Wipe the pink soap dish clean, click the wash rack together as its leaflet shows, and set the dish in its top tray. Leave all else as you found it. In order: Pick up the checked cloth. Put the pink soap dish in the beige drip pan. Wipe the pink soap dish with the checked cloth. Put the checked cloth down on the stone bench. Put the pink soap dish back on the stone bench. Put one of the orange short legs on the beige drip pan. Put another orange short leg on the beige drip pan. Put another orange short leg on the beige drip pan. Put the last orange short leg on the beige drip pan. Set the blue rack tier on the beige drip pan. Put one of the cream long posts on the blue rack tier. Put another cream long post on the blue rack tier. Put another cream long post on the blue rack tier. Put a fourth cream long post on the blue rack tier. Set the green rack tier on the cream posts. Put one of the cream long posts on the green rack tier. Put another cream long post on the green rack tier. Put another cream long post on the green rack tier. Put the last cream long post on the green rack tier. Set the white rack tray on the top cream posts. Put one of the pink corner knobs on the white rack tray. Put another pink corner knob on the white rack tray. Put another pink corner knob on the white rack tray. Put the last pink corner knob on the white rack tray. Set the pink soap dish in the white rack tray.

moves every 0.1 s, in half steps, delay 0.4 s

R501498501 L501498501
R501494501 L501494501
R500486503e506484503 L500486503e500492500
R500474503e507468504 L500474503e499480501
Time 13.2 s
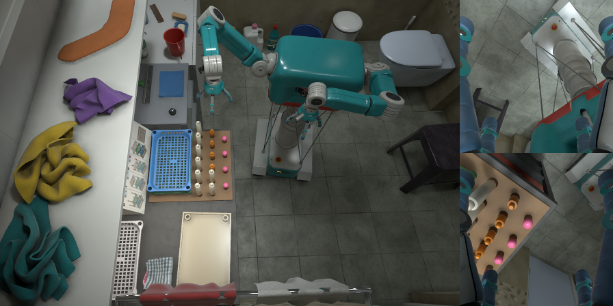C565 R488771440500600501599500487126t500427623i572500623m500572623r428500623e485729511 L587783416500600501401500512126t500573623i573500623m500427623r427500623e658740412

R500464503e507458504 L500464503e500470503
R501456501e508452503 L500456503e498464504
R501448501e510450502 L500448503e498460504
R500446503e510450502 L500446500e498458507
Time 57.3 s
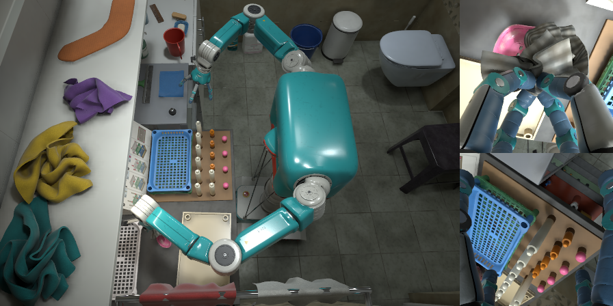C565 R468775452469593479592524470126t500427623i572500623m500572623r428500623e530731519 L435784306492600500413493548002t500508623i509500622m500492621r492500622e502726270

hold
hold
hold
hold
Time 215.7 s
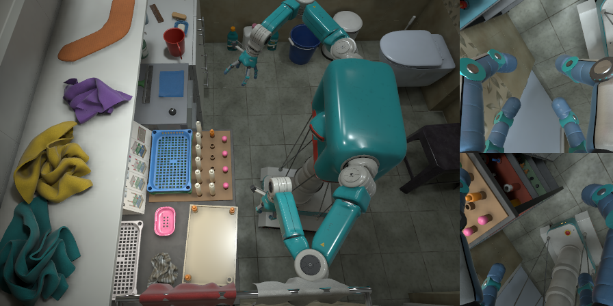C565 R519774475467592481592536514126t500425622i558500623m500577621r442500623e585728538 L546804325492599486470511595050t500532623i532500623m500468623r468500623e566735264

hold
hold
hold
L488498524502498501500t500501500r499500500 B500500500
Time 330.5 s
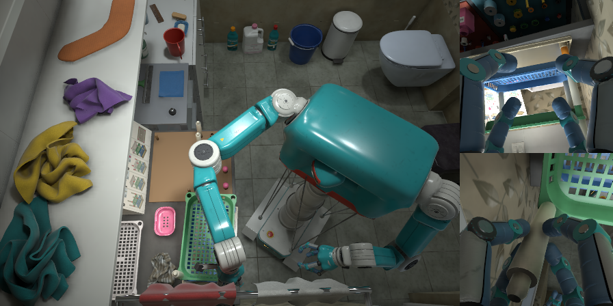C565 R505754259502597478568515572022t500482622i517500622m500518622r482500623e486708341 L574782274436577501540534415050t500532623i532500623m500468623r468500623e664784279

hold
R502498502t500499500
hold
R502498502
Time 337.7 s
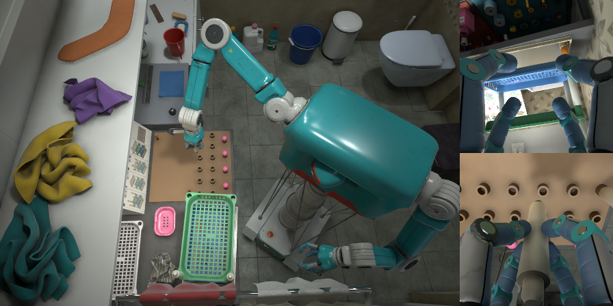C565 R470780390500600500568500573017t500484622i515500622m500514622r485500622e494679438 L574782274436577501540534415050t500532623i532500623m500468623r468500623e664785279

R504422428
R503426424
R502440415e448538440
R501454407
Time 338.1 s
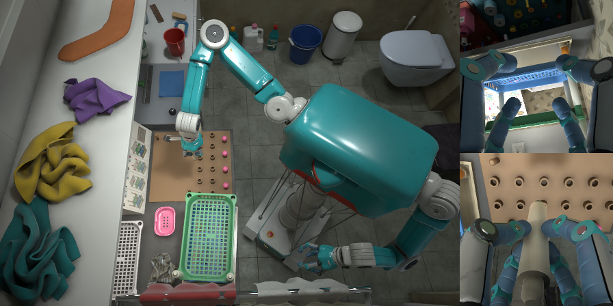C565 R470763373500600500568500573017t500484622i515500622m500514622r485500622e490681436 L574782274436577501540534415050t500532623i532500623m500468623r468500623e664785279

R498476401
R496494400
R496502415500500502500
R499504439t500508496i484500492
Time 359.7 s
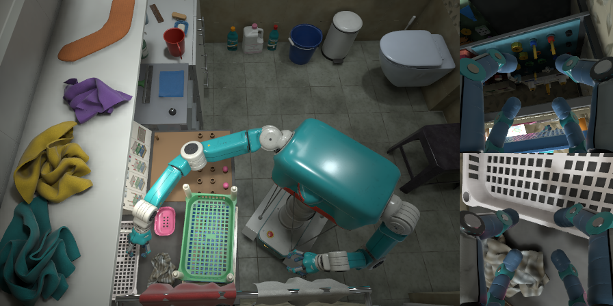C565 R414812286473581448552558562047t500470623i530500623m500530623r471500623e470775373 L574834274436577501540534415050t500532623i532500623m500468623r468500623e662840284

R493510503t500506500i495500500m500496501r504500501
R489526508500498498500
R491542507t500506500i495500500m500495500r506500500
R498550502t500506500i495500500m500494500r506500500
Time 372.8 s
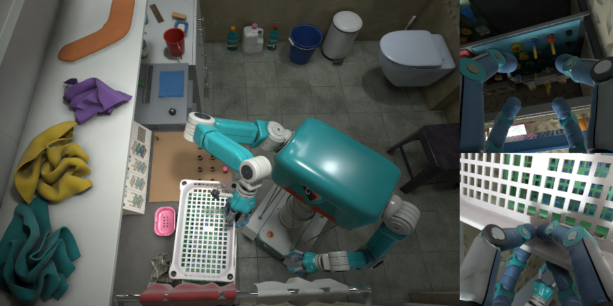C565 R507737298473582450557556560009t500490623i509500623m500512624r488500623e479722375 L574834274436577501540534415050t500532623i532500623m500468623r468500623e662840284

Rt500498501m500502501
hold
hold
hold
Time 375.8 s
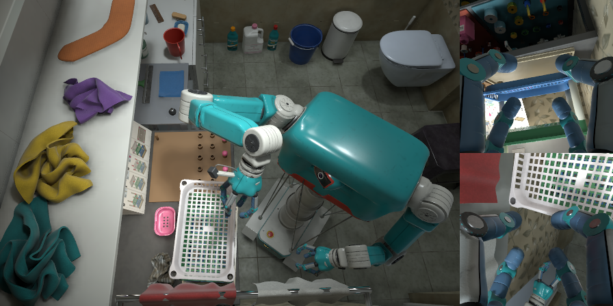C565 R507694298473582450557556560040t500473623i527500623m500527623r473500623e479684372 L574791274436577501540534415050t500532623i532500623m500468623r468500623e660798285

R501482503 L501484503e507480505
hold
hold
E500502
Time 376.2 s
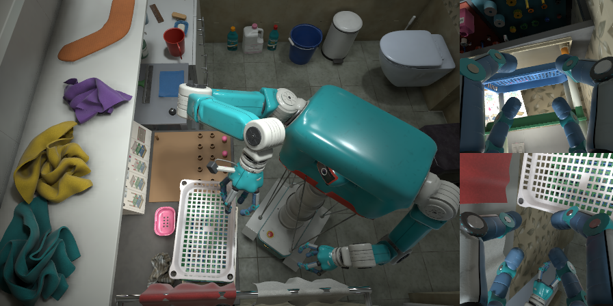C565 R507685298473582450557556560040t500473623i527500623m500527623r473500623e479676371 L574782274436577501540534415050t500532623i532500623m500468623r468500623e661789285

E496516
E488544
E478578
E470607
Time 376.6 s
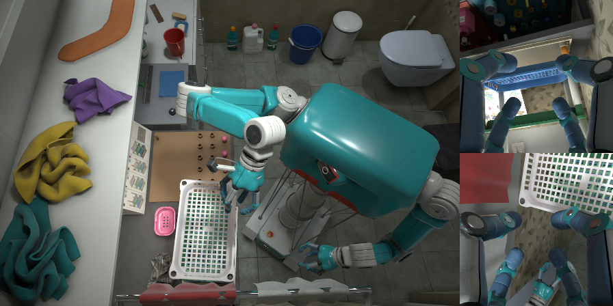C565 R507684298473582450557556560040t500473623i527500623m500527623r473500623e479674371 L574781274436577501540534415050t500532623i532500623m500468623r468500623e661786286

E466621
E466617
E473595
E483560
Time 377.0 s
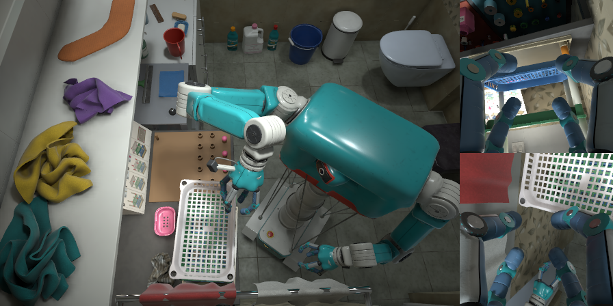C565 R507683298473582450557556560040t500473623i527500623m500527623r473500623e479674371 L574781274436577501540534415050t500532623i532500623m500468623r468500623e661786286

hold
hold
hold
hold
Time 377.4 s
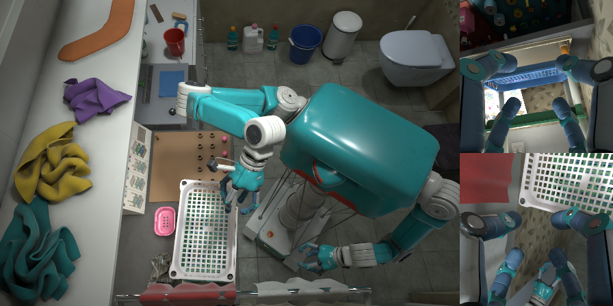C565 R507683298473582450557556560040t500473623i527500623m500527623r473500623e479674371 L574781275436577501540534415050t500532623i532500623m500468623r468500623e661786286

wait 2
R491506523502500498500t500498500i502500500m500502500r498500500e493496533
R479516545503498496500e487500565
R467522572503496496500t500498500m500502500r498500500
R459530587507496495500
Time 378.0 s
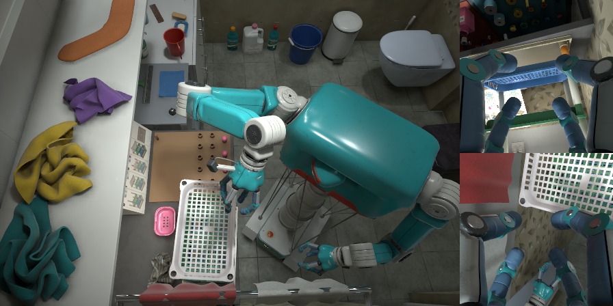C565 R507683298473582450557556560040t500473623i527500623m500527623r473500623e479674371 L574781275436577501540534415050t500532623i532500623m500468623r468500623e661786286

R457532591507496495500
R458532591507494495500
R458532593507494495500
R458532593507496495500
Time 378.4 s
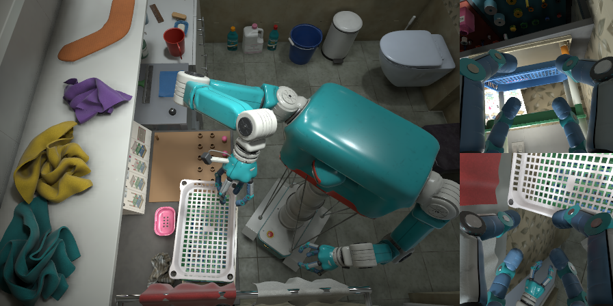C565 R503687307475583451557554562044t500471623i528500623m500528623r472500623e476675383 L574781275436577501540534415050t500532623i532500623m500468623r468500623e661786286

R458532591507496495500
R459536589507494495500
R461546585509494495500
R464558580509496495500
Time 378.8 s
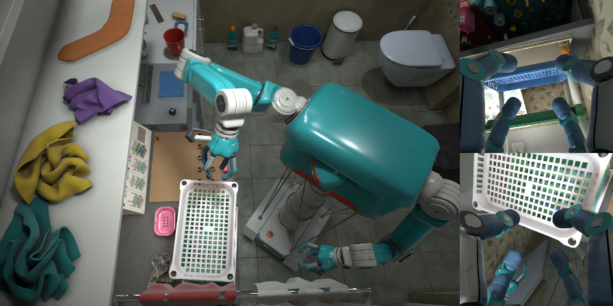C565 R493695327481587454557548567045t500471623i529500623m500529623r471500623e476681410 L574781274436577501540534415050t500532623i532500623m500468623r468500623e661786286

R473572563507496495500e576486564
R479586547507494495500e551496540
R487598532507494495500
R493604521507496497500
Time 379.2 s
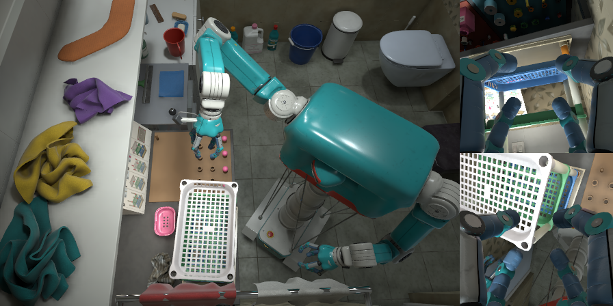C565 R484704347486589458556543571045t500471623i529500623m500529623r471500623e493678438 L574781275436577501540534415050t500532623i532500623m500468623r468500623e661786286

R498604514505496497500
R500602514505496497500
R498604514505496497500
R498602512505496497500
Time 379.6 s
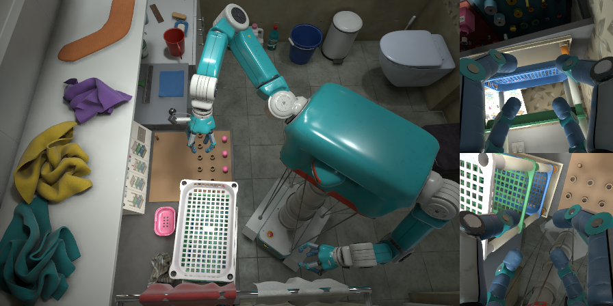C565 R480720358490592461555538574045t500471623i529500623m500529623r471500623e506676448 L574781275436577501540534415050t500532623i532500623m500468623r468500623e661786286

R503604510505496497500
R509604507505498497500
R518602503505498497500
R524600499504498499500
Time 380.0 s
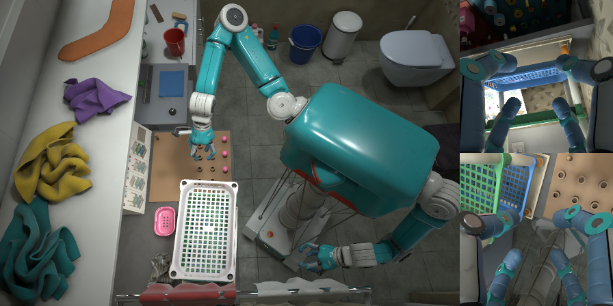C565 R480746362495593464554533578045t500471623i529500623m500529623r471500623e504675446 L574781275436577501540534415050t500532623i532500623m500468623r468500623e661786286

R533596493504498499500
R540594488
R545592484
R549590485500498500500
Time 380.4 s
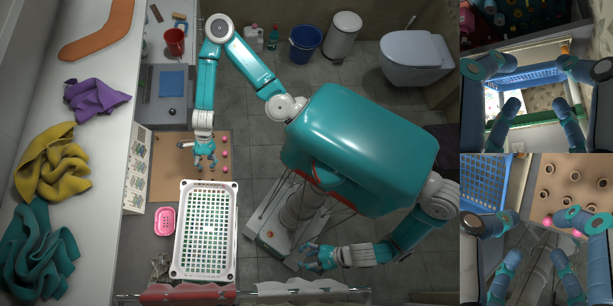C565 R482770363498595468553528580045t500471623i529500623m500529623r471500623e494679440 L574781275436577501540534415050t500532623i532500623m500468623r468500623e661786286

R549588485502498498500e459584452
R544582486
R538564487
R529546494
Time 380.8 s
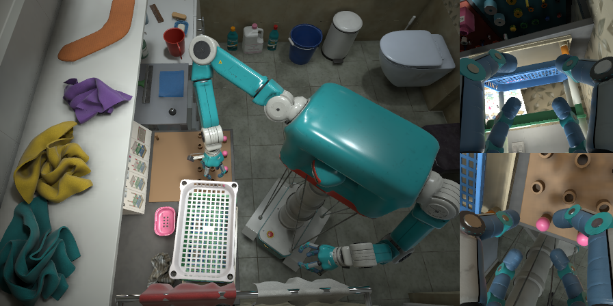C565 R491791361500595470552526582045t500471623i529500623m500529623r471500623e482693431 L574781275436577501540534415050t500532623i532500623m500468623r468500623e661786286

R514522498
hold
R500498500
hold
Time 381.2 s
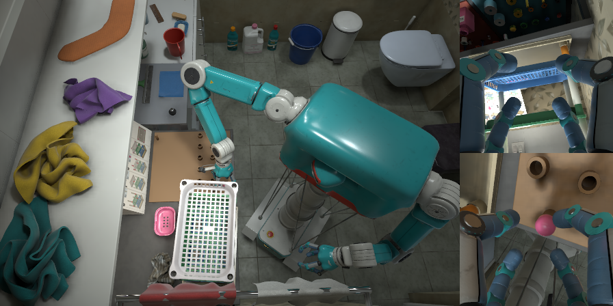C565 R501809359502596471551524583045t500471623i529500623m500529623r471500623e475711423 L574781274436577501540534415050t500532623i532500623m500468623r468500623e661786286

R502500502t500504500i496500500m500495500r504500500
R501508504t500512500i489500500m500487500r512500500
R503520505t500512500i489500500r512500500
R504526503t500512500i488500500m500488500r513500500
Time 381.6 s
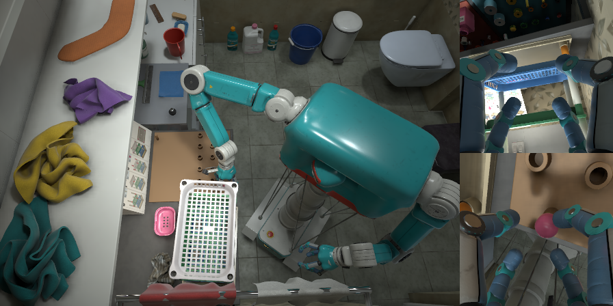C565 R503812358502596471551524583045t500471623i529500623m500529623r471500623e475714422 L574781275436577501540534415050t500532623i532500623m500468623r468500623e661786286

R502528502t500503499i495500499m500494498r505500498
R500520500t500506497i491500496m500490495r510500495
R500512498i493500497m500490495r507500496
Rr506500498
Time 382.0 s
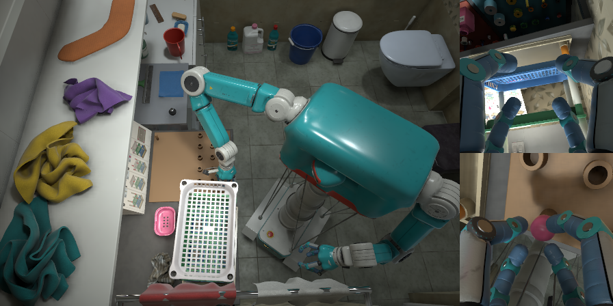C565 R503816359502596471551524583023t500482623i520500623m500519624r481500624e475716421 L574781275436577501540534415050t500532623i532500623m500468623r468500623e661786286

Rr505500498
Ri494500499
hold
hold
R498498500500500500500
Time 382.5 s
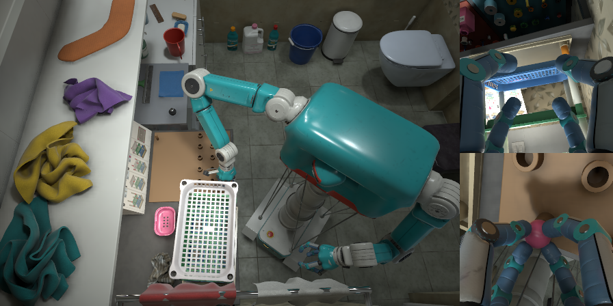C565 R503818359501596471551524583018t500485622i516500621m500516623r485500622e475719421 L574781275436577501540534415050t500532623i532500623m500468623r468500623e661786286

hold
hold
Rt500503499m500490496
R500498500
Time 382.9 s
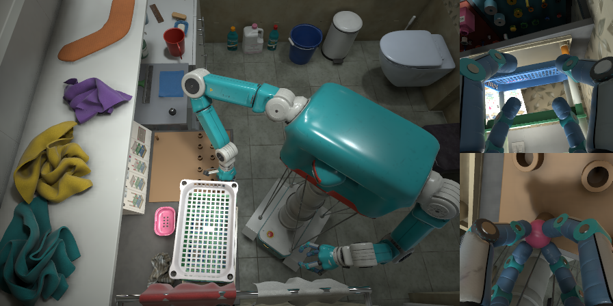C565 R503818359501596471551524583018t500485622i516500622m500516623r485500622e475719421 L574781275436577501540534415050t500532623i532500623m500468623r468500623e661786286

hold
hold
hold
Ri493500497
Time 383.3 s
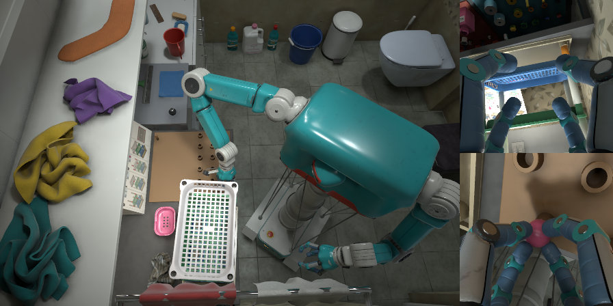C565 R503818359501596471551524582017t500486622i516500622m500516623r486500622e475719421 L574781275436577501540534415050t500532623i532500623m500468623r468500623e661786286

R500498500
hold
hold
hold
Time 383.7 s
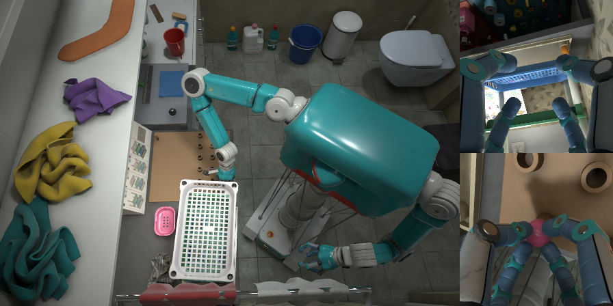C565 R503817359501596471551524582016t500486622i516500622m500516623r486500622e475719421 L574781275436577501540534415050t500532623i532500623m500468623r468500623e661786286

Rt500502499i496500498m500494497r502500499
Rt500501500i499500500m500499500r501500500
Rt500499500i501500500m500501500r499500500
Rt500497500i503500500m500502500r497500500
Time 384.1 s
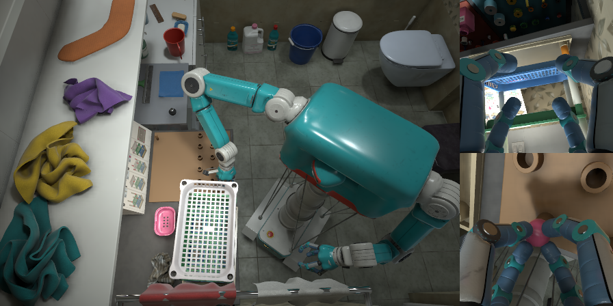C565 R503817359501596471551524582016t500486622i516500622m500516623r486500622e475719421 L574781275436577501540534415050t500532623i532500623m500468623r468500623e661786286

Rt500496500i504500500m500503500r496500500
Rt500496500i504500500m500504500r496500500
Rt500497500
Rt500498500i501500500r498500500
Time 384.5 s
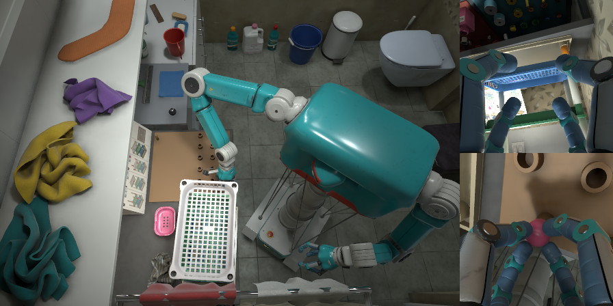C565 R503817359501596471551524582018t500486622i517500622m500517624r486500622e475718421 L574781275436577501540534415050t500532623i532500623m500468623r468500623e661786286

Rt500498501m500502500r497500501
Rt500498501i501500501
Rt500498501
Rr498500501
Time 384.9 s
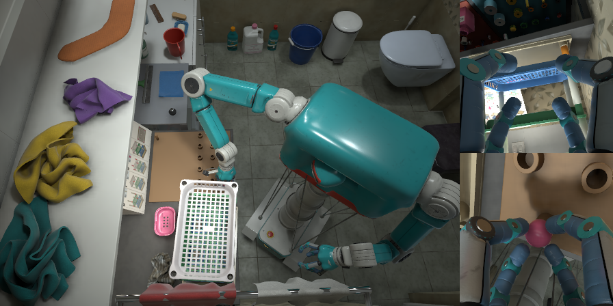C565 R503818359501596471551524583026t500481622i521500622m500521623r481500622e475719421 L574781275436577501540534415050t500532623i532500623m500468623r468500623e661786286

Rt500499500
Rt500499500r499500500
hold
R502502500t500498500i502500500m500501500r498500500
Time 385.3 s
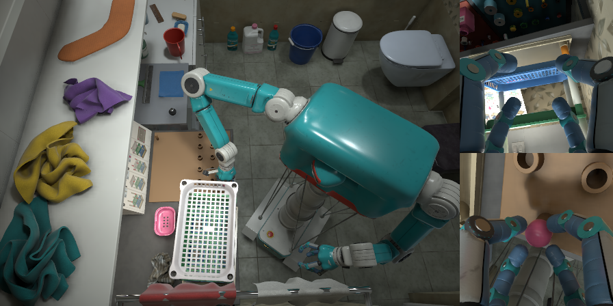C565 R503818359501596471551524583030t500479623i522500623m500522623r479500623e475719421 L574781275436577501540534415050t500532623i532500623m500468623r468500623e661786286

R504514499
R506522499498500498500
R504516501
R502506500
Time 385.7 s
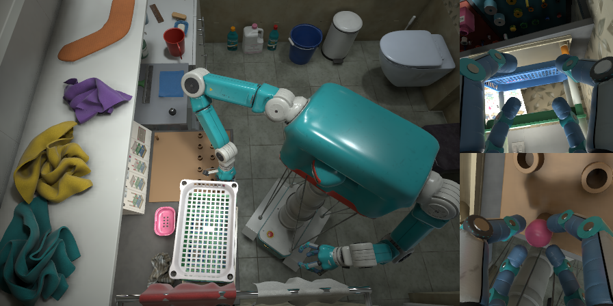C565 R503818359501596471551524583031t500478623i522500623m500522623r478500623e475719421 L574781275436577501540534415050t500532623i532500623m500468623r468500623e661786286

hold
hold
R498490502500502502500
R496484501
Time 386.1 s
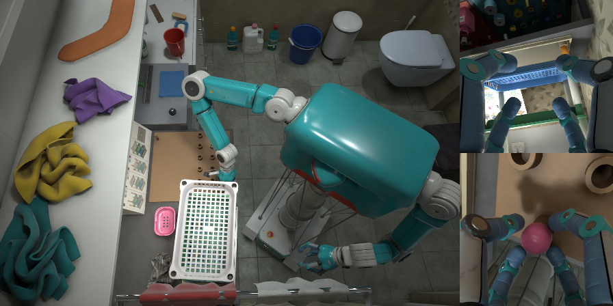C565 R504821359502596471551524582033t500476623i524500623m500523624r476500623e475722421 L574781275436577501540534415050t500532623i532500623m500468623r468500623e661786286

R498488502
hold
hold
Rt500504500i495500500m500495500r505500500
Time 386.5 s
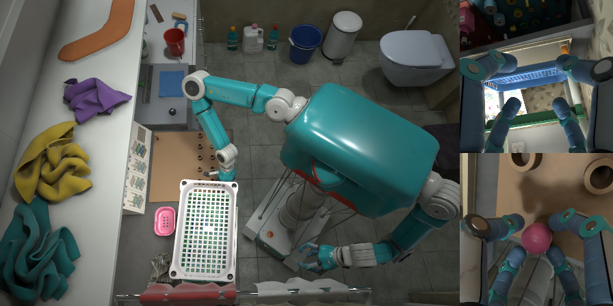C565 R503821359501596470552525582033t500476623i524500623m500523624r476500623e475722421 L574781275436577501540534415050t500532623i532500623m500468623r468500623e661786286

Rt500511500i489500500m500494500r511500500
Ri492500500m500494500r506500500
Rt500505500i494500500m500494500r506500500
Rt500503498i494500497m500494497r505500497
R502498500t500507495i488500493m500488493r511500494
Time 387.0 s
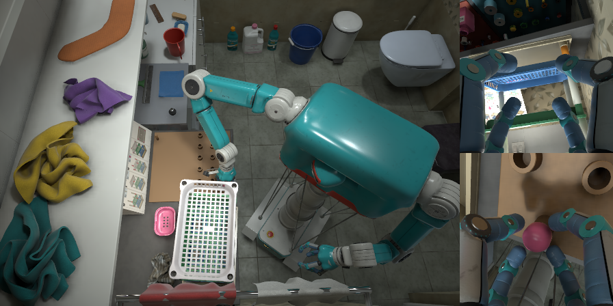C565 R503820359501596470552525582032t500477623i523500623m500523624r477500623e475721421 L574781275436577501540534415050t500532623i532500623m500468623r468500623e661786286

Rt500512493i482500490m500482490r517500491
Rt500510495i484500492m500485493r514500493
Rt500508497i487500494m500488495r511500495
hold
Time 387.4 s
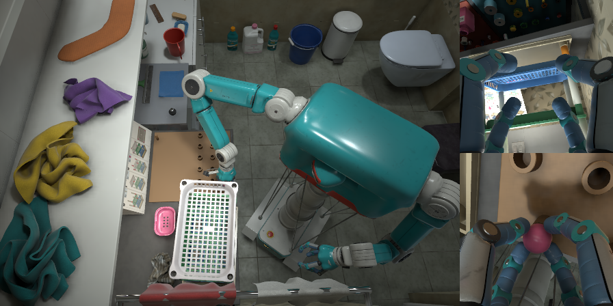C565 R503820359501596470552525582023t500482624i519500625m500519624r483500624e475721421 L574781275436577501540534415050t500532623i532500623m500468623r468500623e661786286

hold
Rt500508496
hold
hold
R502472500
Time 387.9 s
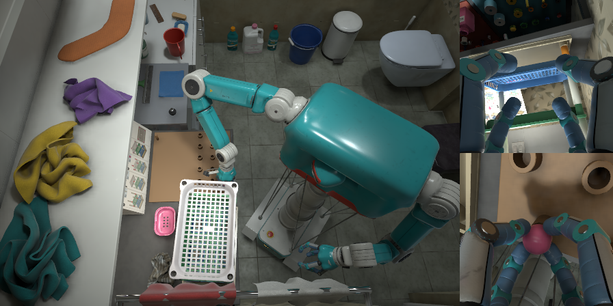C565 R503820359501596470552525582021t500483623i518500623m500518623r484500623e475721421 L574781275436577501540534415050t500532623i532500623m500468623r468500623e661786286

R498446502
R479426505
R458414510502500502500
R446410512
R440412511
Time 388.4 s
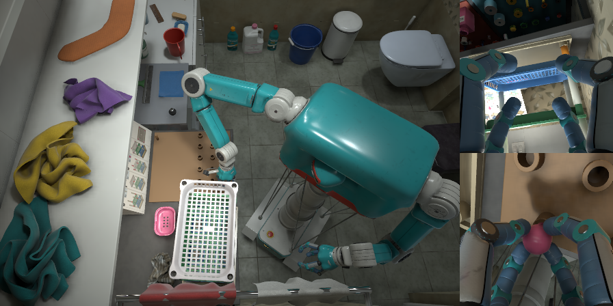C565 R503816359501595470552525582021t500483623i518500623m500518623r484500623e475719422 L574781275436577501540534415050t500532623i532500623m500468623r468500623e661786286

R444408510500502498500
R452404509
R463400507500502498500
R471398504500504498500
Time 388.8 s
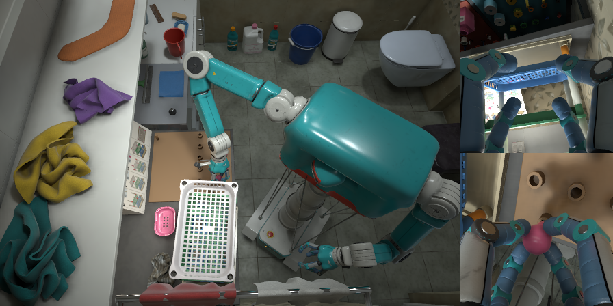C565 R494798361500596471552525582021t500483623i518500623m500518623r484500623e478701428 L574781275436577501540534415050t500532623i532500623m500468623r468500623e661786286

R482396501
R490394501502504500500t500509495i486500493m501486493r512500494e540476530
R494392499t500510495i484500492m501484492r514500493
R496392497500504500500t500511494i482500491m501483491r516500492
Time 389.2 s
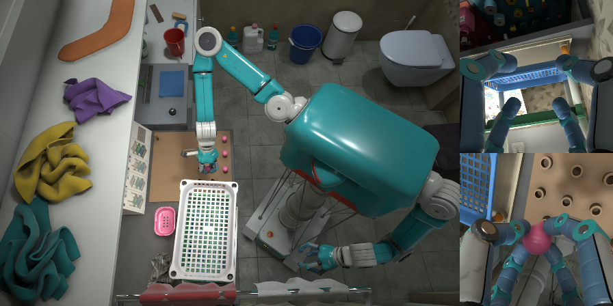C565 R483777362500596471554525581021t500484623i518500623m500518623r484500623e487685435 L574781275436577501540534415050t500532623i532500623m500468623r468500623e661786286

R494392497500504498500m501483491
R495394495500504498500m501483491r515500492
R494394485500504500500t500511495m501483492
R494402471500506500500
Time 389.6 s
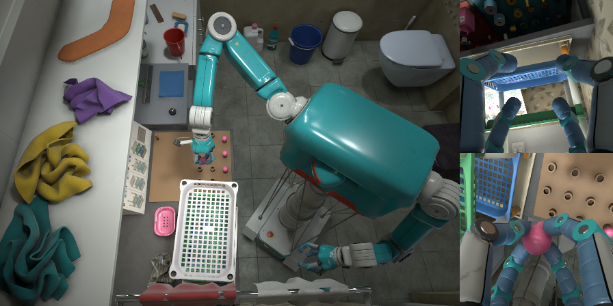C565 R481754361499596471556525579021t500484623i518500623m500518623r484500623e497679442 L574781275436577501540534415050t500532623i532500623m500468623r468500623e661786286

R492420442500506500500
R492442418500506500500m501483492
R490470404500506500500m501483491
R491488396t500507496i487500494m501488494r510500495
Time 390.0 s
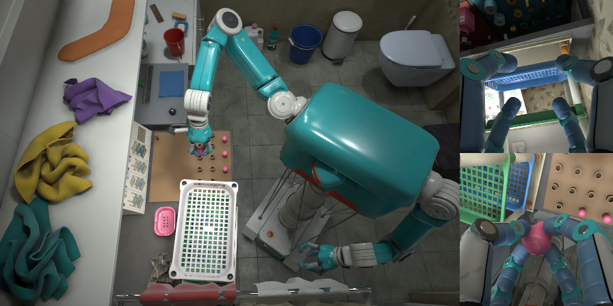C565 R479731358498596471558525577020t500484623i518500623m500518623r484500623e500677444 L574781275436577501540534415050t500532623i532500623m500468623r468500623e661786286

R493496394498504500500m501488494e436532388
R495498394498506500500m501488494e452524386
R495498396500506500500t500508497m502488495e465518390
R493498394500504500500t500509496i486500493m502486493r512500494
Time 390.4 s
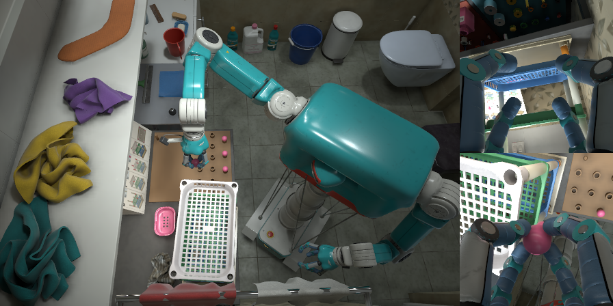C565 R477721340497596472562524575021t500484623i518500623m500518623r484500623e484683429 L574781274436577501540534415050t500532623i532500623m500468623r468500623e661786286

R491498394500504502500t500508497i487500494m502488495r510500496
R491500396500504502500t500509496i486500493m502486494r512500495
R489502395498504500500t500510495i484500492m502484492r514500494
R485502397t500511494i482500491m502483491r516500492
